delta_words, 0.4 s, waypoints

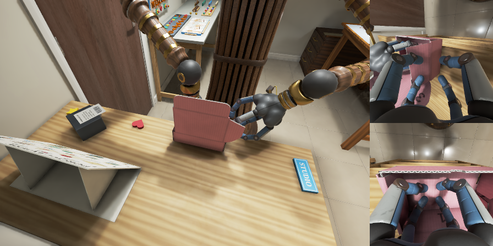R 45 577 506, 11 99 -2, 51 -7 -85, 35, tips 0 -25 174, 30 0 178, 0 30 178, -26 0 175. L 211 494 460, -61 78 17, 72 44 54, 64, tips 0 41 179, 42 0 179, 1 -42 179, -41 0 179. Base. Camera 1396, 0 73 69, 100 0 0

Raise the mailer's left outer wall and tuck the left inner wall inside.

R right 1 down 9 tipright 1 open 10t500492504i501500501m500502500r494500503 L left 37 down 22 away 10 tipnear 2 tipright 9 open 1t500500500i500500500m500499500r500500500 B500500500
